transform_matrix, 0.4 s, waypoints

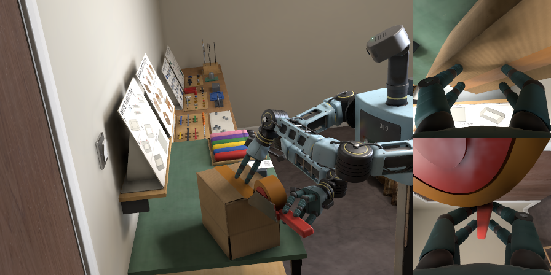R 541 185 1063, 91 42 -1, -1 -1 -100, 16, tips 18 -12 130, 19 20 131, -19 17 131, -19 -15 130. L 519 -174 1038, 40 -31 -87, 61 79 0, 64, tips 19 40 131, 19 -40 131, -19 -40 131, -19 40 131. Base. Camera 1062 1178 1756, -28 -89 -37, -94 33 -11
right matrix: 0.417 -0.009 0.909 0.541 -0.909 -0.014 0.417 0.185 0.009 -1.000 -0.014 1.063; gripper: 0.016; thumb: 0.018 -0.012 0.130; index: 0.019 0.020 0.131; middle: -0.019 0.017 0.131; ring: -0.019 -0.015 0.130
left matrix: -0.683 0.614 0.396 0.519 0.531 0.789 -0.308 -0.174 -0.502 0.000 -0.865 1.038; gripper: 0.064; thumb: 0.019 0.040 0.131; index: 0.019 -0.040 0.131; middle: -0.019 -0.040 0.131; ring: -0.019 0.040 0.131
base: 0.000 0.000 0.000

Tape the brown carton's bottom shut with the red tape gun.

right matrix: 0.418 -0.011 0.909 0.542 -0.909 -0.014 0.417 0.184 0.008 -1.000 -0.016 1.062; gripper: 0.001; thumb: 0.018 0.005 0.122; index: 0.019 -0.013 0.114; middle: -0.019 -0.018 0.110; ring: -0.018 0.015 0.114
left matrix: -0.684 0.616 0.392 0.520 0.533 0.788 -0.308 -0.174 -0.499 -0.002 -0.867 1.035; gripper: 0.065; index: 0.019 -0.041 0.131; middle: -0.019 -0.042 0.131; ring: -0.019 0.041 0.131
